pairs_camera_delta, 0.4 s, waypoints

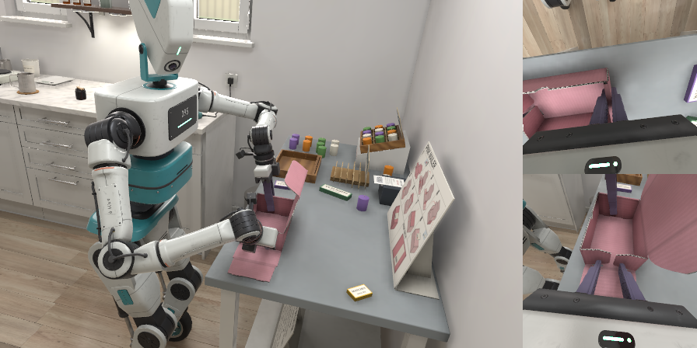R -8 205 1141, 12 33 94, 97 16 -18, 42. L 35 113 1339, 14 92 38, 23 -40 89, 9. Base. Camera 1554, 7 -90 -42

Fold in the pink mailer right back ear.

R: position x=+8 y=-12 z=+33 rotation rx=+7.7 ry=+1.3 rz=-1.5 grip=+36 | L: position x=+0 y=+1 z=+0 rotation rx=+0.0 ry=+0.0 rz=+0.3 grip=-4 | base forward=+0 left=+0 turn_left=+0.0
